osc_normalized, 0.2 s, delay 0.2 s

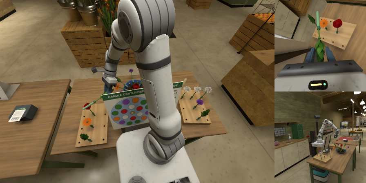R 393 228 300, -43 36 -83, 88 38 -29, 37. Base. Head -14 54. Camera -5 133 830, 57 -14 -81, -24 -97 0

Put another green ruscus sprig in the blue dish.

[0.000, -0.077, -0.011, -0.089, 0.057, -0.212, 0.38, 0.000, 0.000, 0.000, 0.000, 0.000]
